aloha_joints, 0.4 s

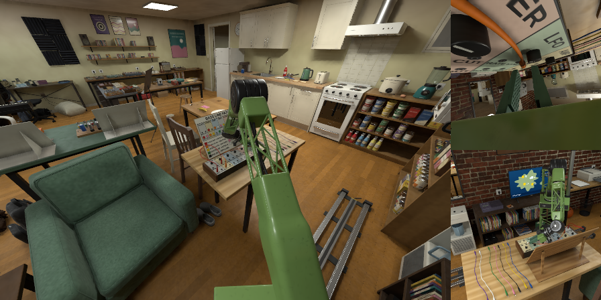R joints -9 51 88 -66 63 -47, 986 -59 874, 15 -80 -58, 98 18 0, 22. Torso joints 554. Base. Head -2 35. Camera 28 192 1493, 82 -3 -57, -3 -100 0
[-0.151, 0.891, 1.540, -1.157, 1.101, -0.817, 0.21, 0.554, 0.000, 0.000, 0.000, -0.033, 0.606]

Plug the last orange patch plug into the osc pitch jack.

[-0.150, 0.900, 1.542, -1.167, 1.097, -0.803, 0.21, 0.554, 0.000, 0.000, 0.000, -0.035, 0.606]
